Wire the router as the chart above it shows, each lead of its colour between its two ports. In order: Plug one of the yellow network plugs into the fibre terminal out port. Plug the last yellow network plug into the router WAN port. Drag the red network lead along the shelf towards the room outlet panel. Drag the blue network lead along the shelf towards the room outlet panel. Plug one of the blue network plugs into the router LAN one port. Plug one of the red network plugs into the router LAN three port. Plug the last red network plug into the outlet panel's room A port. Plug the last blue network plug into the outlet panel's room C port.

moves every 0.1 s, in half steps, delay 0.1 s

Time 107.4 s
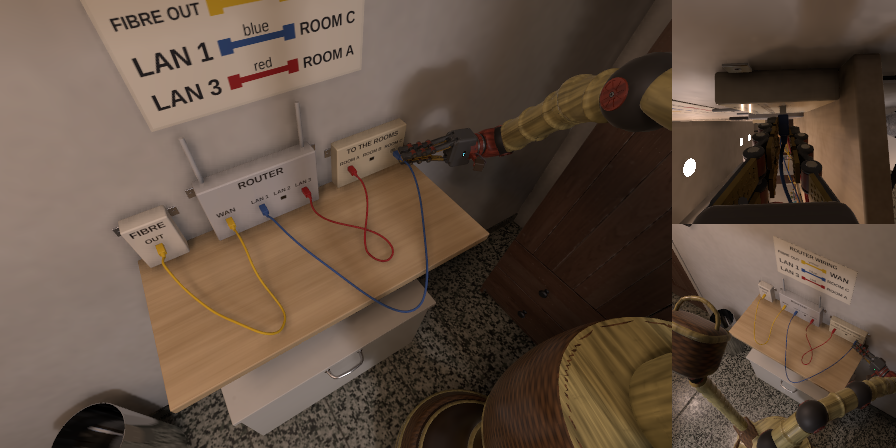C550 R548640426402502480501600501012e616565367

R491498516
R491498516
R490498517
R490498515
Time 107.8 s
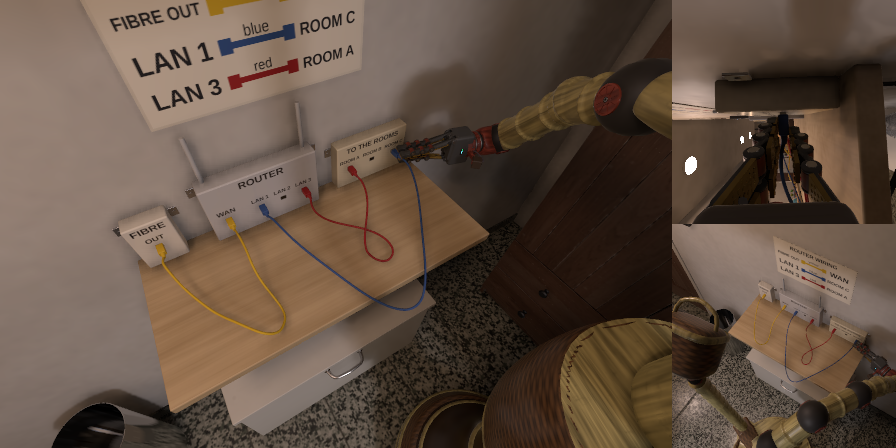C550 R547640428402501478501600501012e615567368

hold
R493496510
R495496504
R497498500
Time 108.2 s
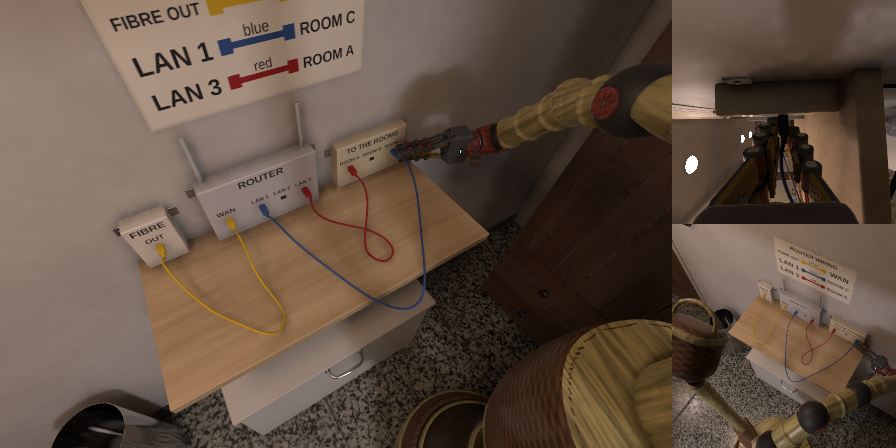C550 R547640428403501478501600500012e615568368

R500498497
hold
Re499512487
Re498514489
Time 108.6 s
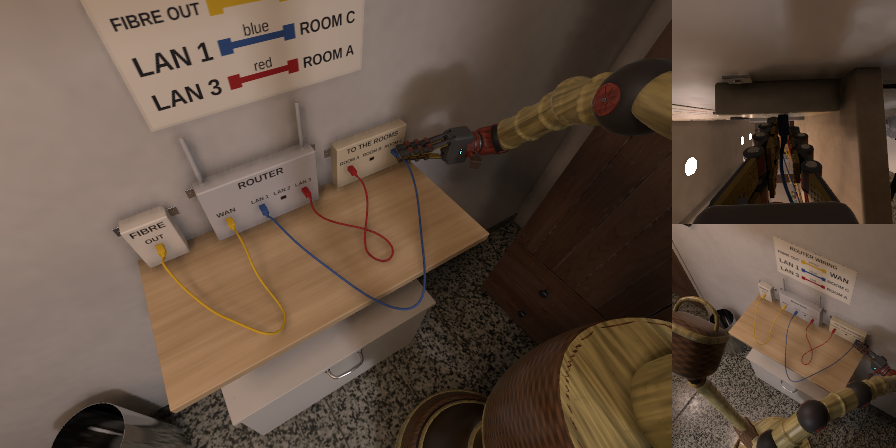C550 R547640428402501479501600501012e615567367

hold
hold
R500496497
R501498496501500498513
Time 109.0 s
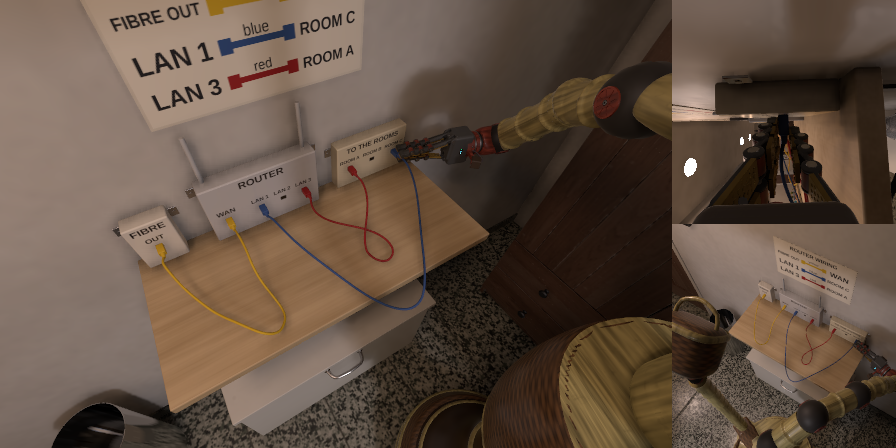C550 R547640428402501479501600501012e616567366

hold
hold
R502498494498500499500
R502496497
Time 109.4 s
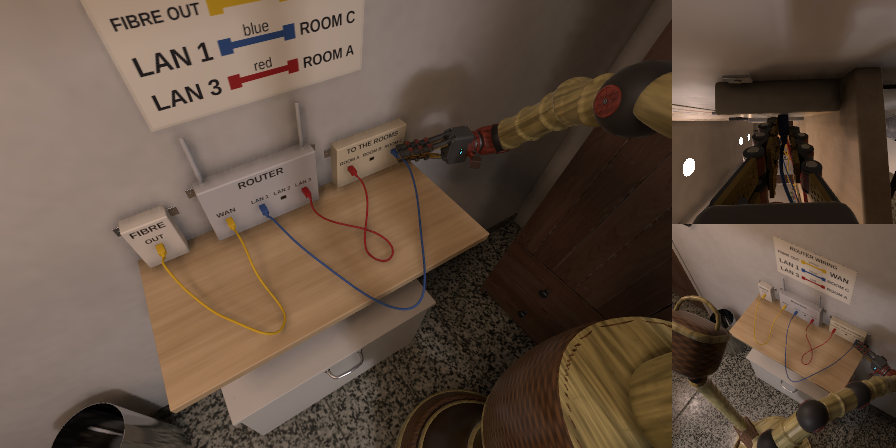C550 R547640428402502479502600501016e616567366

hold
hold
hold
R513494499
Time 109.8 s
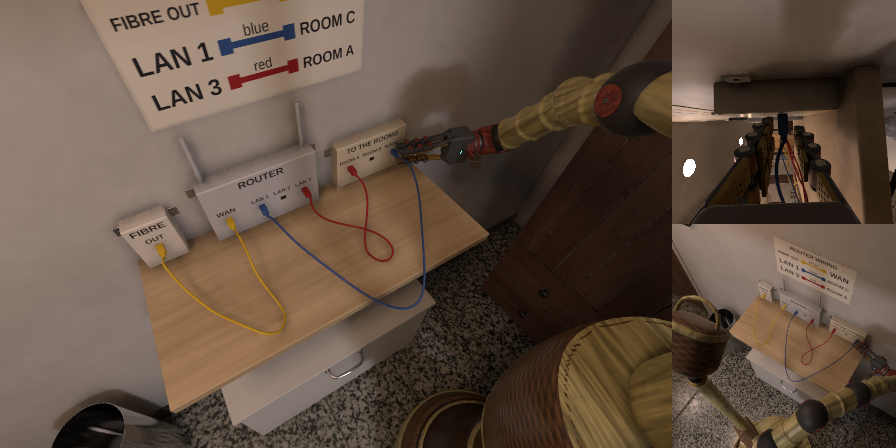C550 R547640428402502479502600501025e616566366

R527492500501500498540
R538482498505502493540
R546472491509500487540
R553460481513500478540
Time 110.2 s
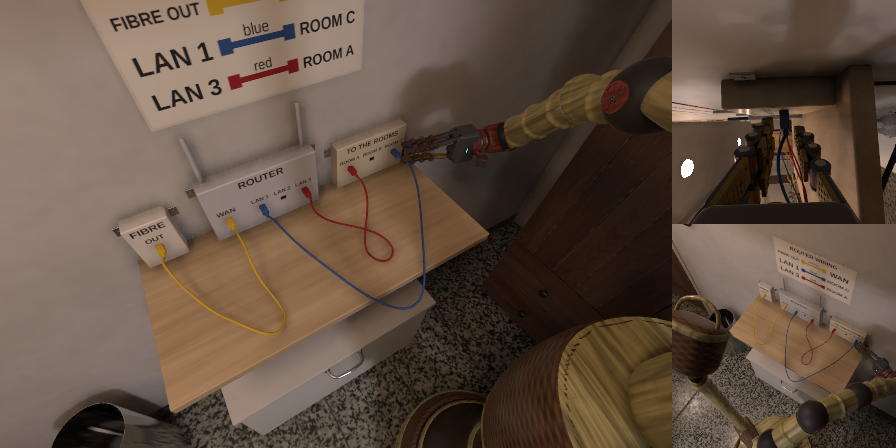C550 R552638428402506480505600503025e620560364

R556454473517500473540
R558448467519500469539
R563450463519498467500
R563450463519498467500
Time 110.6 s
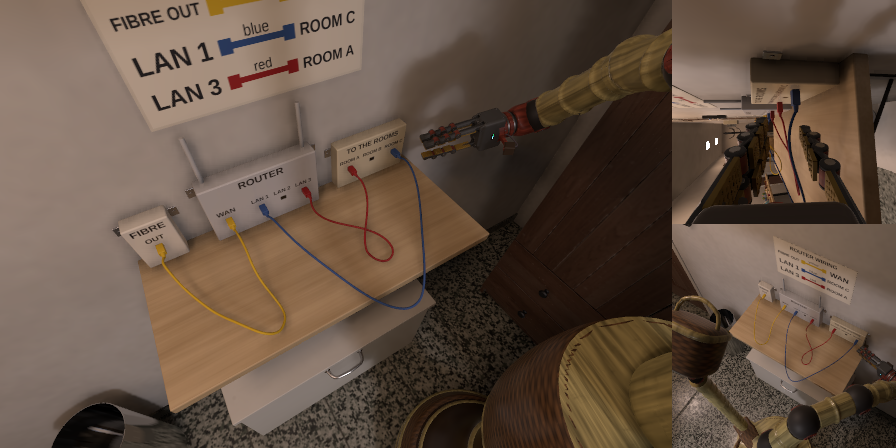C550 R564629422405527484525596515047e625538353

R563452463519498467500
R559456466518498468500
R554458469518498468500
R541466473515498472500
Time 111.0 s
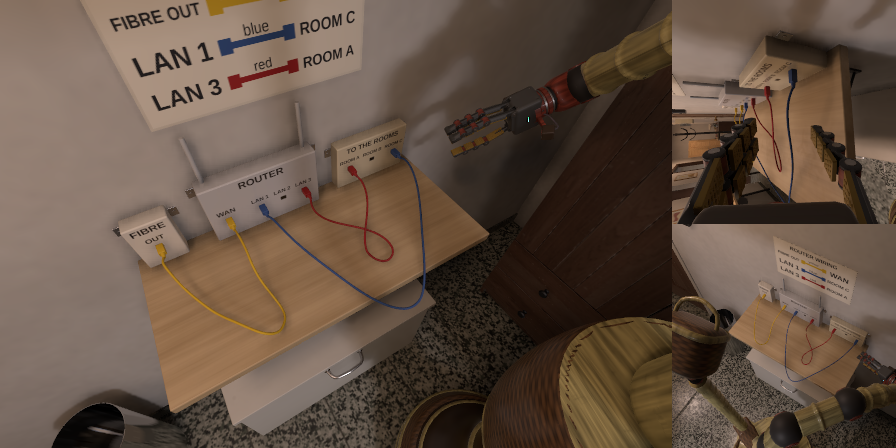C550 R577620415414550489546584527067e627519338

R531472480512498479500
R516484487506498487500
hold
hold
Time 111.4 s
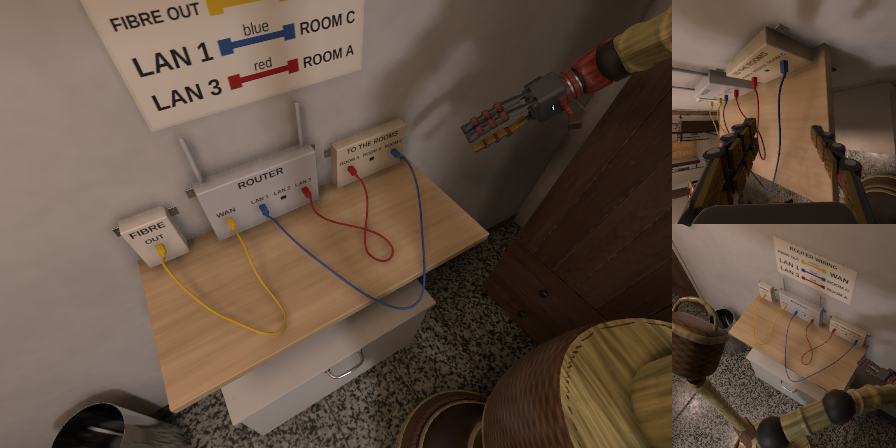C550 R583616411422562493557575533067e626512332

hold
hold
hold
hold
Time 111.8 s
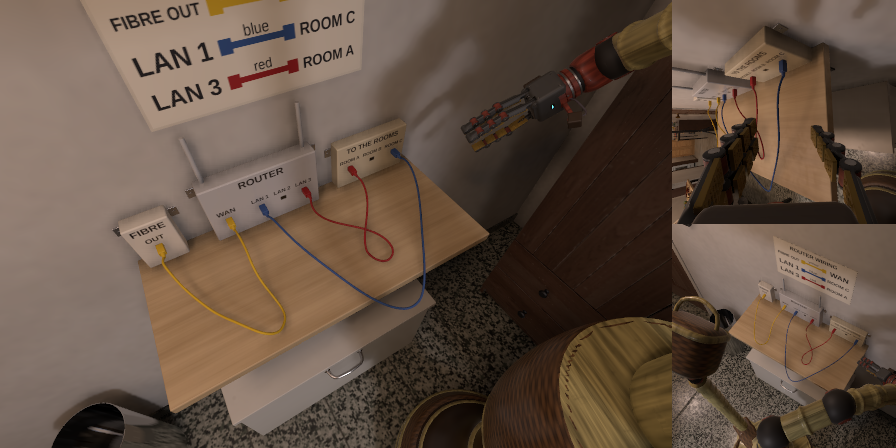C550 R583616411422562493557575533067e626512332

R499496494
hold
hold
hold
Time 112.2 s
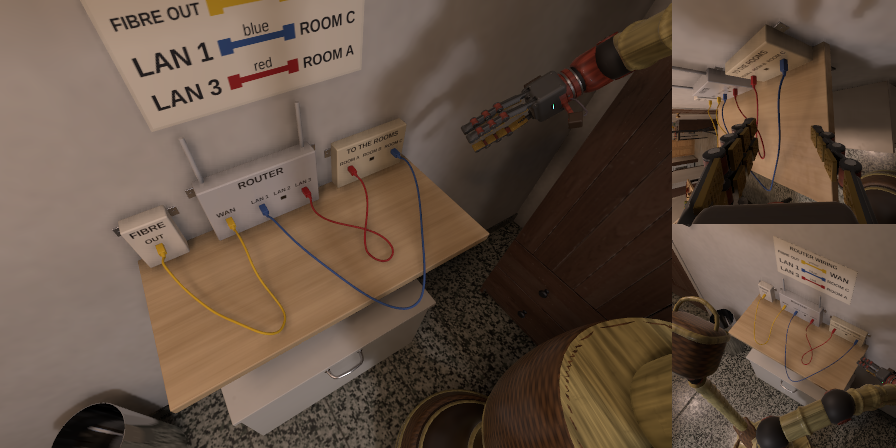C550 R583616411422562493557575533067e626512331

hold
hold
hold
hold
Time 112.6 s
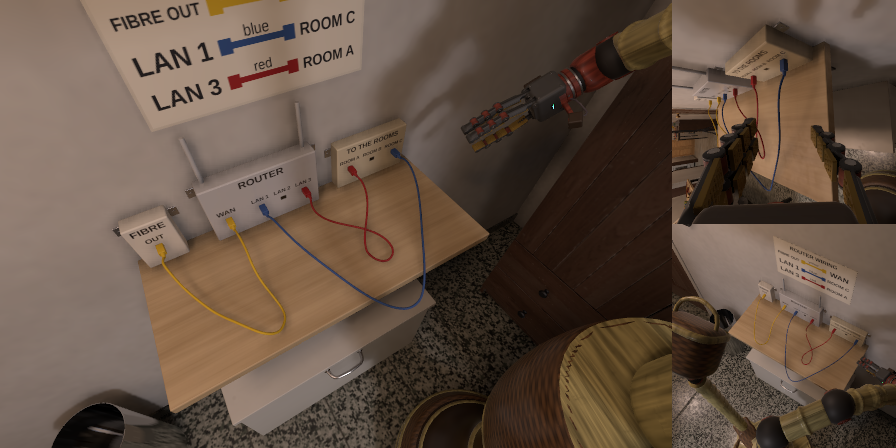C550 R583616411422562493557575533067e626512331

hold
hold
hold
hold
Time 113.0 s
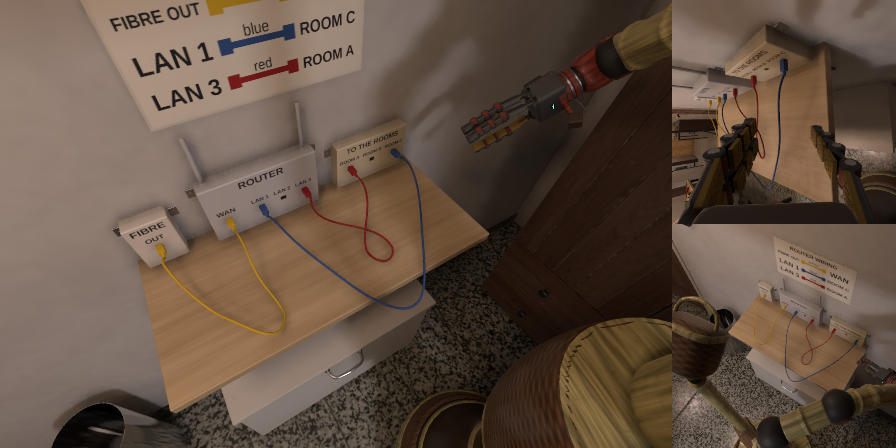C550 R583616411422562493557575533067e626512331

done
